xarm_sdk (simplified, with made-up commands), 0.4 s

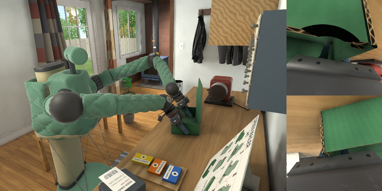R 840 -201 27, 60 8 -80, -12 99 1, 28. L 860 20 24, 59 2 -81, -3 100 0, 28. Base. Camera 852 -1141 570, -24 91 -34, 97 25 -4
right.set_servo_cartesian([840.3, -200.8, 27.0, 178.9, 37.2, -174.0])
right.set_gripper_position(214)
left.set_servo_cartesian([859.9, 19.8, 24.2, -179.9, 36.1, -178.4])
left.set_gripper_position(218)
base.move(0.0, 0.0, 0.0)

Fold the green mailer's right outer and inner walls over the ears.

right.set_servo_cartesian([825.5, -205.0, 80.0, 179.2, 32.6, -174.5])
left.set_servo_cartesian([823.0, 20.9, 73.9, -174.1, 31.0, -176.4])
base.move(0.0, 0.1, 0.0)
